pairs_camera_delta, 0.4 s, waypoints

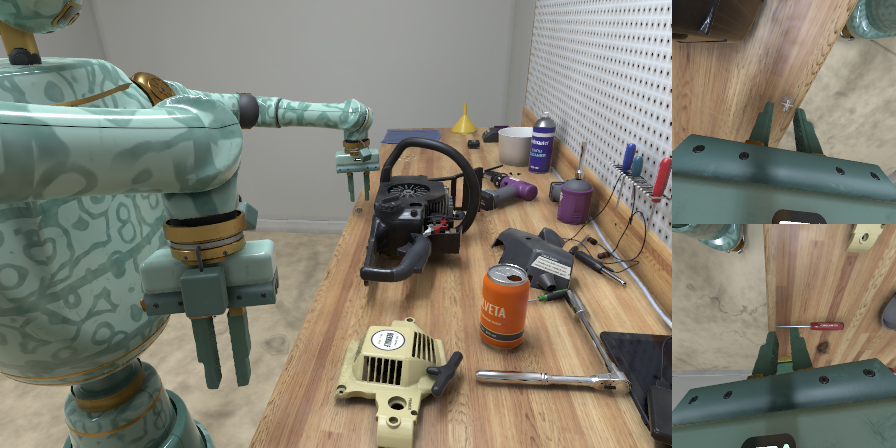R -103 140 424, 8 97 24, 100 -9 3, 17. L 64 -75 1193, 8 92 39, -100 6 5, 27. Camera 475, -6 -91 -41

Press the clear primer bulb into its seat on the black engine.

L: position x=-1 y=-1 z=+3 rotation rx=+1.1 ry=+2.4 rz=+1.7
